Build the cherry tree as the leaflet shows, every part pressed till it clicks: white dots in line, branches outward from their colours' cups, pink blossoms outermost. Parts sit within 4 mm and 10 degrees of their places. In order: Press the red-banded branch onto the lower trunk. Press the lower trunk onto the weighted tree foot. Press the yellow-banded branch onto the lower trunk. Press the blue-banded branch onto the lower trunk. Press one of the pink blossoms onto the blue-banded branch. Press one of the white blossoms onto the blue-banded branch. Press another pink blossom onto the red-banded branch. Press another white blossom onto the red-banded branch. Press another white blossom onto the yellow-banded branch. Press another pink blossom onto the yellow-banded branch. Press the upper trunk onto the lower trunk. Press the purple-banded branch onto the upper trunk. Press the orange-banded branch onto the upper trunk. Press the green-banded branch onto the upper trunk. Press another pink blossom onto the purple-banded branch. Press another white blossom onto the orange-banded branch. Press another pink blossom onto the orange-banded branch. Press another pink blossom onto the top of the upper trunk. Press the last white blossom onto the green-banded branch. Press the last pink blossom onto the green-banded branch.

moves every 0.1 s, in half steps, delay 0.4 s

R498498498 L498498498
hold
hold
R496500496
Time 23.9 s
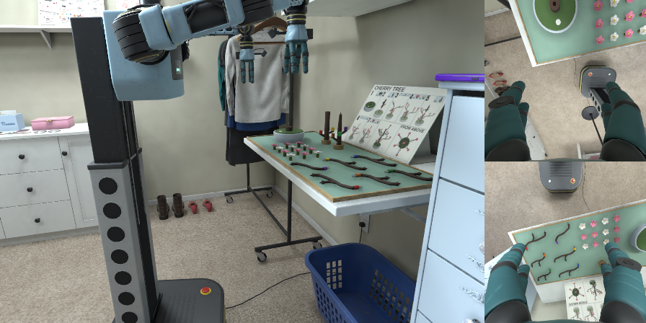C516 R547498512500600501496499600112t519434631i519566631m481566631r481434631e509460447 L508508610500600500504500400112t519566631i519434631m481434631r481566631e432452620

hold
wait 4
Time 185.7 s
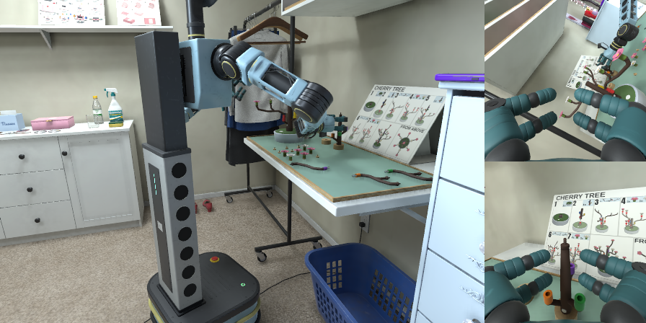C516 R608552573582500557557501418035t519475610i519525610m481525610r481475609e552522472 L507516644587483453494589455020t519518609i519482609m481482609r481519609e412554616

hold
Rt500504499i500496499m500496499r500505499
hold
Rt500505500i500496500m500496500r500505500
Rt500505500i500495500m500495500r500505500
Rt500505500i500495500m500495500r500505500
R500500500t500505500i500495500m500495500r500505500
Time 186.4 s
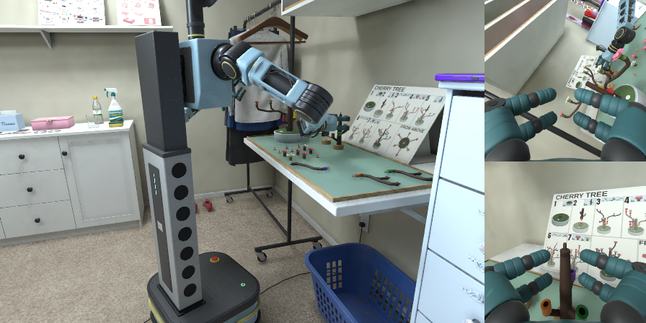C516 R609552574582500557557501418030t519477609i519523609m481523609r481478609e553522473 L506516644587483453494589455020t519518609i519482609m481482609r481519609e412554616

Rt500505500i500495500m500495500r500505500
Rt500505500i500495500m500495500r500505500
Rt500505500i500495500m500495500r500505500
Rt500505500i500495500m500497500r500503500
Rt500501500i500499500m500499500r500501500
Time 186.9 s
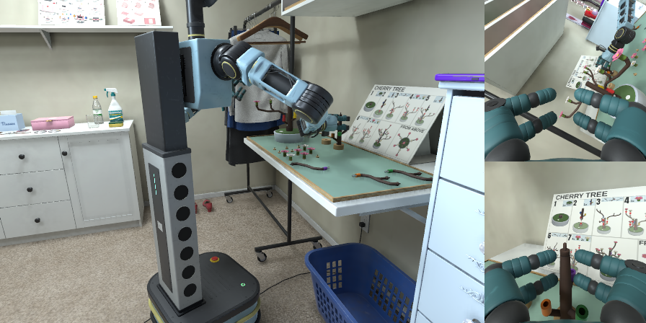C516 R609552574582500557557501418018t519484609i519517609m481517609r481484609e553523473 L506516644587483453494589455020t519518609i519482609m481482609r481519609e412554616

Rt500505495i500492493m500491493r500509493
Rt500510491i500484486m500483486r500517486
Rt500513487i500479480m500478479r500521480
Rt500512490i500481483m500480481r500520482
Rm500480482
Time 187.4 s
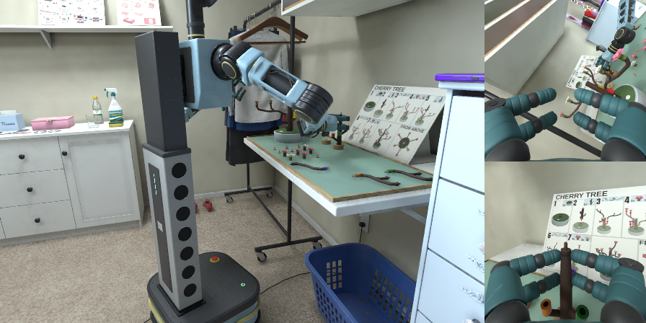C516 R609552574582500557557501418009t519488610i519513610m481515610r481487610e553523473 L506516644587483453494589455020t519518609i519482609m481482609r481519609e412554616

Ri500482484r500519483
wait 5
R498486498
R498462498
R504432498500500498500
R516406499502500496500
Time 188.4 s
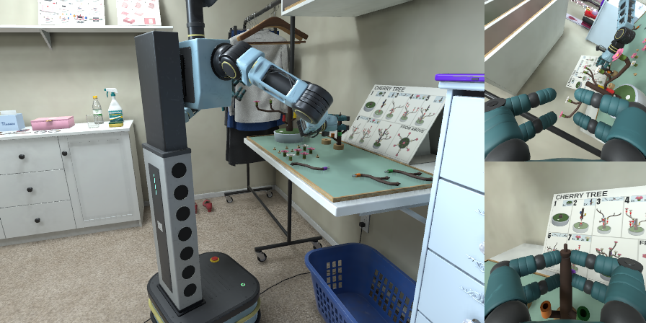C516 R609552574582500557557501418005t519490607i519511607m481513608r481489608e553523473 L506516644587483453494589455020t519518609i519482609m481482609r481519609e412554616

R528390503502502494500
R534384509504502490500t500511492m500480481r500519482
R529384521506502490500
R516386537507502488500
R498394554507502488500
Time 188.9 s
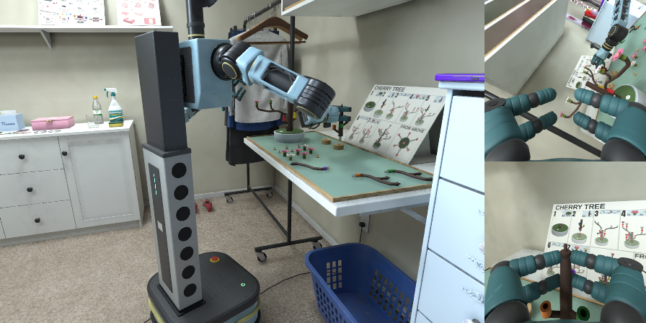C516 R612538574582498557557500418005t519490607i519511607m481513608r481489608e554517471 L506516644587483453494589455020t519518609i519482609m481482609r481519609e412554616

R477406569509502488500
R459420578509500488500
R442432586506500490500e520522583
R432444587506500492500e518520589
R422452587
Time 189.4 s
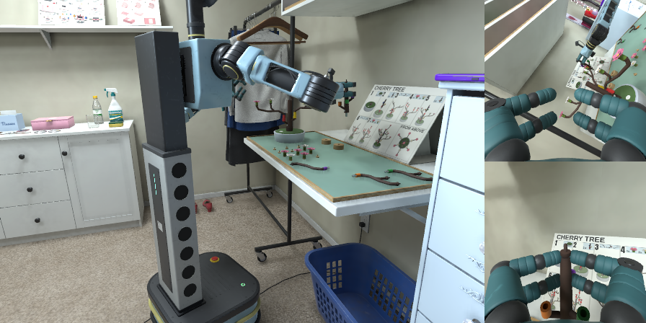C516 R615514583583489555556500417005t519490607i519511607m481513608r481489608e558516477 L507516644587483453494589455020t519518609i519482609m481482609r481519609e412554616

R416460582504500496500
R410464580
R405470576500498500500
R401474570500496504500e490510596
R395478563498496508500e486506593
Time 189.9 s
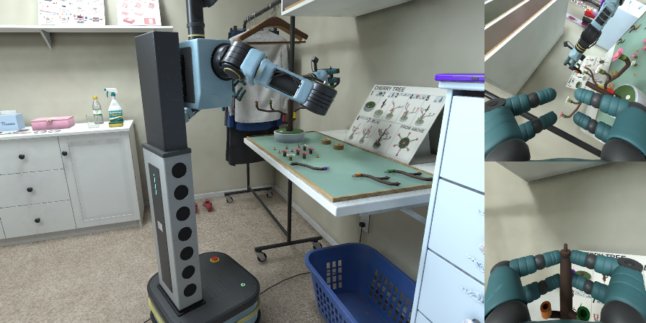C516 R601502602582483554555500417005t519490607i519511607m481513608r481489608e561521496 L507516644587483453494589455020t519518609i519482609m481482609r481519609e412555616

R391482557494496510500e480504591
R390488549489494514500e474506587
R394494539487492517500e463518578
R415506528487492515500e455532560
R445520516491494512500e454544534
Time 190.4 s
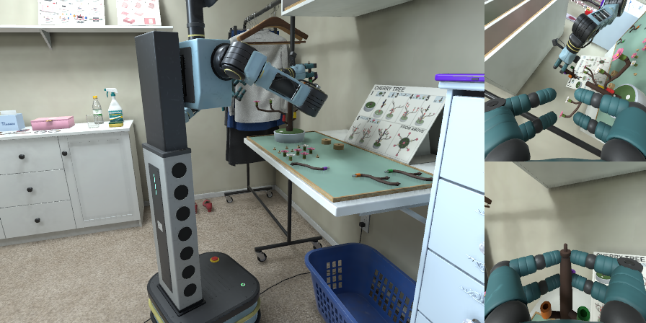C516 R577497619582487556557501418005t519490607i519511607m481513608r481489608e559524517 L506516644587483453494589455020t519518609i519482609m481482609r481519609e412554616

R474526505e465540513
R490518500498498504500
hold
R500500498500500500500
hold
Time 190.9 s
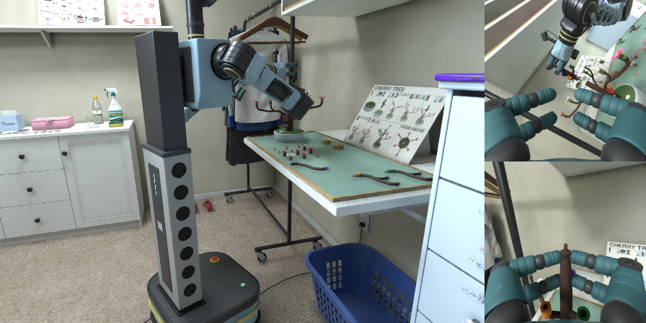C516 R563499624580499560560500420005t519490607i519511607m481513608r481489608e550530528 L506516645587482453494589455020t519518609i519482609m481482609r481519609e412554616

Rt500510493m500480480
hold
hold
hold
R500500494
hold
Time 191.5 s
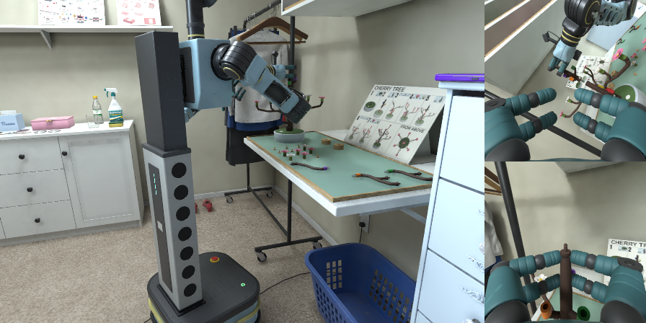C516 R562500624580499560560500420005t519490607i519511607m481512608r481489608e550531529 L506516644587482453494589455020t519518609i519482609m481482609r481519609e412555616

hold
R500498496
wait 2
R500500498500502502500
R502502498498504502500
R502504498498504502500
R502504498498504502500
R500508498500504502500
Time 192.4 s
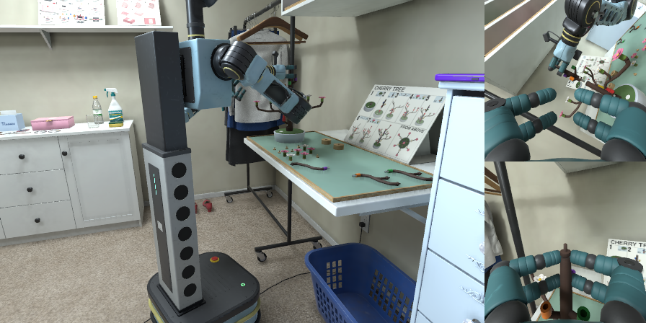C516 R563501624580499560560500420005t519490607i519511607m481512608r481489608e550532528 L506516644587482453494589455020t519518609i519482609m481482609r481519609e412555616

R500510498
R500514498
R500514498
hold
hold
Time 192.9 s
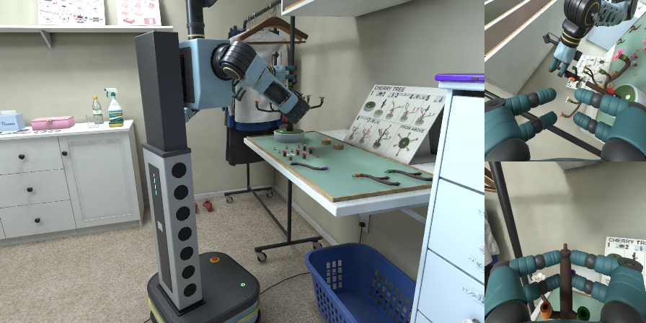C516 R563502624582501558558500418005t519490607i519511607m481512608r481489608e549532529 L506516644587482453494589455020t519518609i519482609m481482609r481519609e412555616

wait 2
R498502496
R498504498500498500500
R498510498
R498512498
R500516496
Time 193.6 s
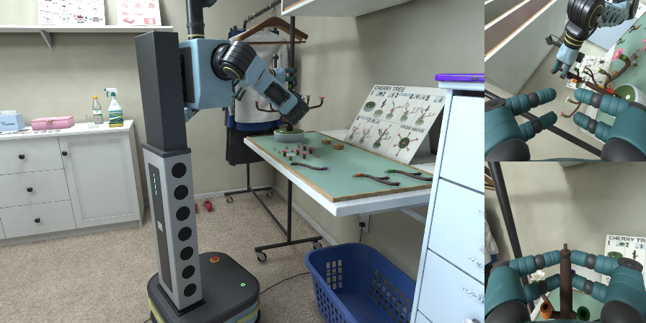C516 R563504624582501557557500418005t519490607i519511607m481512608r481489608e548533529 L506516644587482453494589455020t519518609i519482609m481482609r481519609e412555616

R500516496
R500516496
R498514496
R500520498
R500524498500500500500
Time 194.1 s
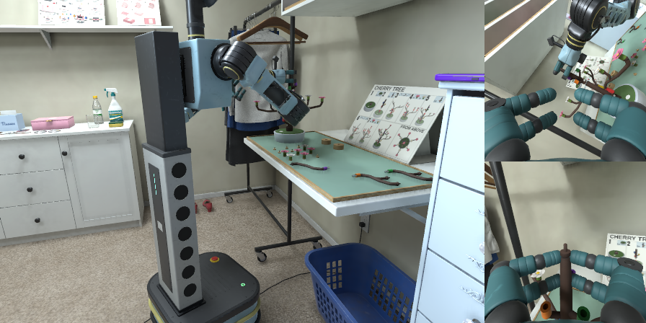C516 R563507624581501558558500419005t519490607i519511607m481512608r481489608e548534527 L506516644587482453494589455020t519518609i519482609m481482609r481519609e412555616

Rt500512491m500481482
hold
R500514498
R500506498
R500498498
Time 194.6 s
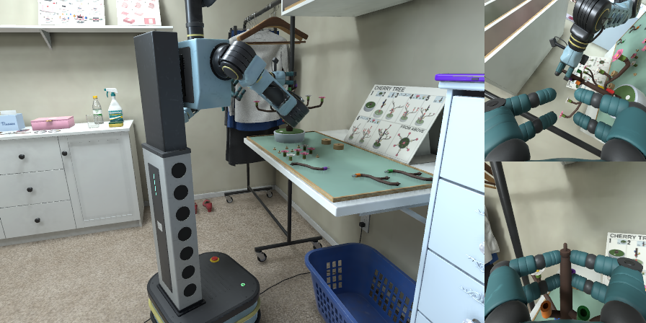C516 R563508624581500558558501419005t519490607i519511607m481513608r481489608e548534527 L506516644587482453494589455020t519518609i519482609m481482609r481519609e413554616

R500492498
R498490496
hold
hold
R498492496t500509493i500486488m500484487r500515488
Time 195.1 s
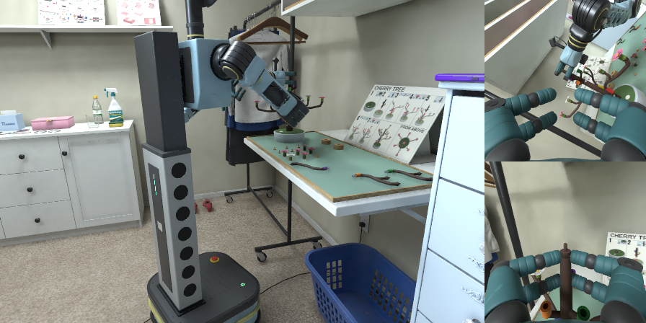C516 R563508624581502558558500419005t519490607i519511607m481513608r481489608e548534527 L506516644587483453494589455020t519518609i519482609m481482609r481519609e413555616

Rt500503498i500495497m500494497r500506497
Rt500499500i500501500m500501500r500499500
Rt500497500i500503500m500503500r500497500
Rt500495500i500505500m500505500r500495500
Rt500487501i500512500m500512500r500487500
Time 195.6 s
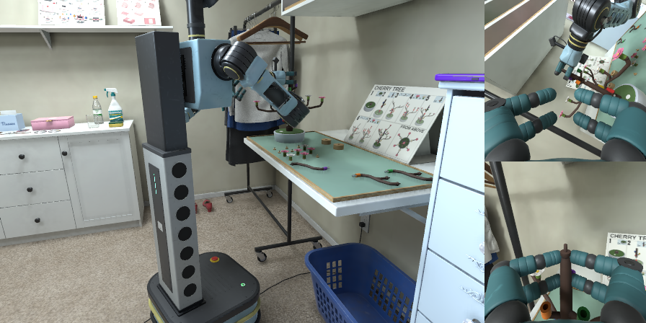C516 R563507624581501558558500419006t519490607i519511608m481513608r481489608e548534527 L507516645587483453494589455020t519518609i519482609m481482609r481519609e412555616

Rt500487502i500512501
Rt500491501i500508501m500507500r500492501
Rt500497501m500502500
hold
hold
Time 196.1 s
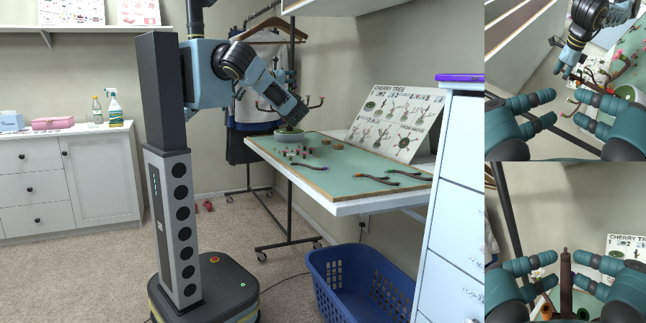C516 R563506624581501558558500419027t519478608i519522608m481523609r481478609e548534527 L506516644587482453494589455020t519518609i519482609m481482609r481519609e412554616

hold
R496500496
R479500481e500500496
R457502466500500498500e499506488
R450504450501496488500e505510466
R454506442501490478500e515508443
R471506441501484468500
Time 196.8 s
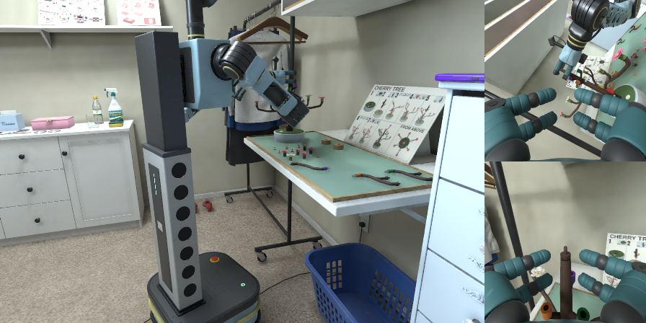C516 R561507623581501558558500419033t519475609i519525609m481525609r481475609e548534527 L506516645587482453494589455020t519518609i519482609m481482609r481519609e412554616

R484508443500482462500
R494510448500480458500
R496510450500480458500
R496510452500480458500
R496512452500480458500
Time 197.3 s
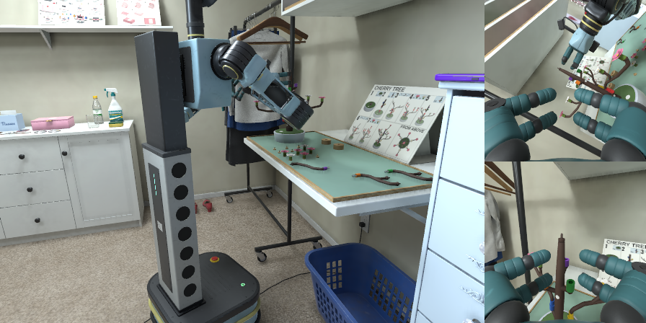C516 R554508612574485566565488425033t519475609i519525609m481525609r481475609e551535515 L506516644587483453494589455020t519518609i519482609m481482609r481519609e412554616

R496514452500480458500
R496516452500480458500
R496516452500480458500
R498518454500478456500
R498520456500478456500
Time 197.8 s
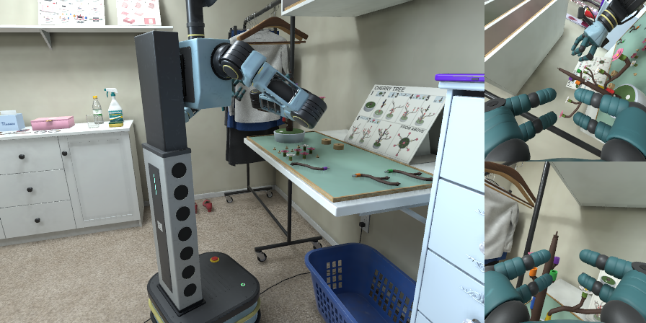C516 R553510603558467575568470434033t519475609i519525609m481525609r481475609e556529494 L506516644587482453494589455020t519518609i519482609m481482609r481519609e412554616

R498522456500478456500
R498524456498480458500
R500524456498480458500
R500524456498480458500
R500524456498478456500
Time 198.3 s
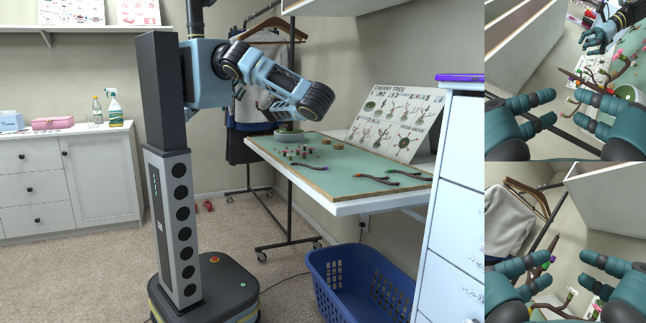C516 R552513593533453582565448444033t519475609i519525609m481525609r481475609e556520478 L506516644587483453494589455020t519518609i519482609m481482609r481519609e412554616

R500526456498478456500
R500526456498478456500
R500526456498478458500
R500526458498478458500
R500526458498478458500
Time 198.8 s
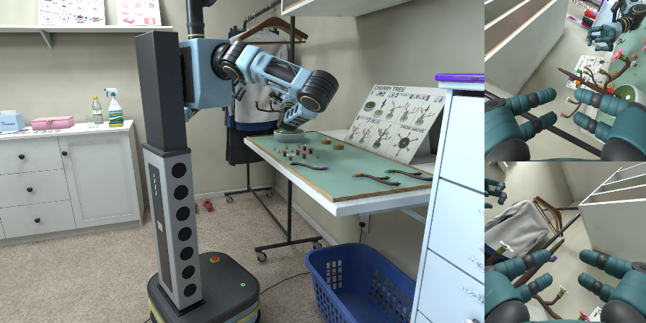C516 R551518584505448585553429454033t519475609i519525609m481525609r481475609e555512469 L506516644587483453494589455020t519518609i519482609m481482609r481519609e412554616

R502526458498480458500
R502526456498478458500
R502526456496478458500
R502526456496478456500
R502526456496478456500
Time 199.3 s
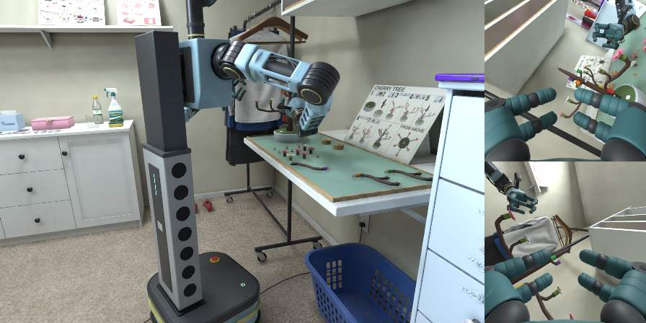C516 R551525574473453584533413462033t519475609i519525609m481525609r481475609e555507466 L507516644587483453494589455020t519518609i519482609m481482609r481519609e412554616

R502526456498478458500
R504526456498478458500
R504526458496478458500
R504526458496478458500
R504526458496478458500
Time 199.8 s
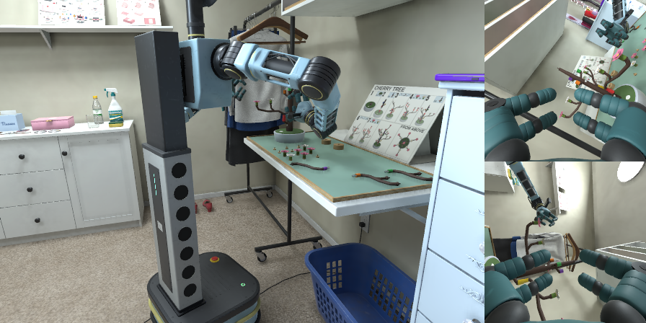C516 R551530565450466580512406468033t519475609i519525609m481525609r481475609e555504464 L507516644587483453494589455020t519518609i519482609m481482609r481519609e412554616

R504526458496478458500
R504526456496478458500
R504526456496478458500
R504526458496478460500
R504524458496478460500
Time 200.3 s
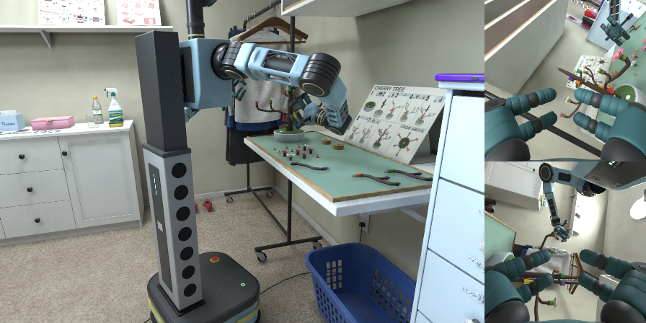C516 R552537556430487571487405470033t519475609i519525609m481525609r481475609e555502464 L507516644587483453494589455020t519518609i519482609m481482609r481519609e412554616

R504524458496476460500
R506526458496476458500
R506526458496476458500
R506526458496478458500
R506524458496478460500
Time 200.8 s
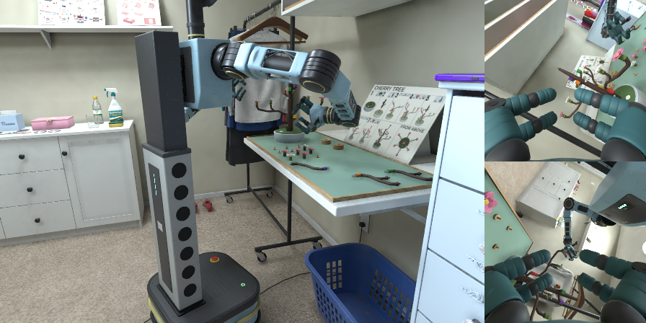C516 R553543545419515557462413468033t519475609i519525609m481525609r481475609e554500462 L507516644587483453494589455020t519518609i519482609m481482609r481519609e412554616

R506526460496478460500
R506526460496476460500
R506526460496476458500
R506526458496478458500
R506526458494478458500
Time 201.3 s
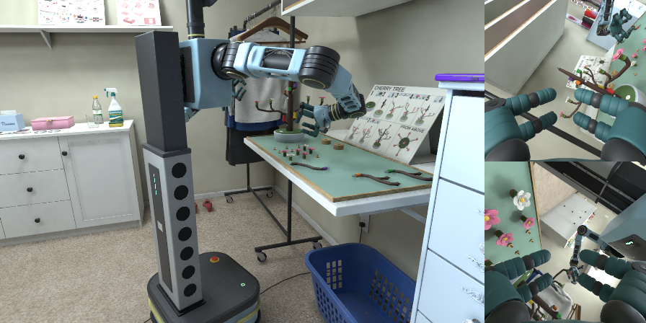C516 R554549537419538544445425463033t519475609i519525609m481525609r481475609e553497460 L507516644587483453494589455020t519518609i519482609m481482609r481519609e412554616

R506526458494478460500
R506526458494476460500
R508526458496476460500
R508526460496476460500
R508526460496478460500
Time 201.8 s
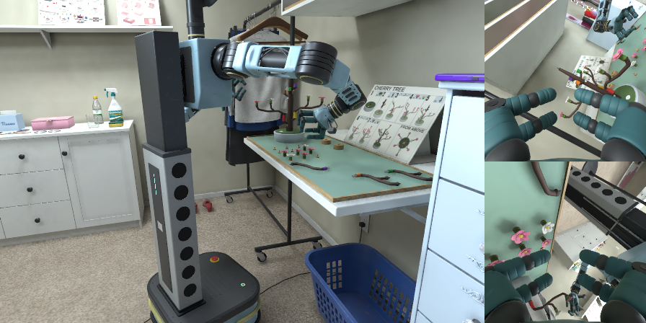C516 R556556528429564529431443455033t519475609i519525609m481525609r481475609e550494456 L507516644587483453494589455020t519518609i519482609m481482609r481519609e412554616

R506526460496478460500
R506526460496478460500
R506526458494476460500
R508526458494476460500e467494475
R508526460494478460500e463496474 Le500500504
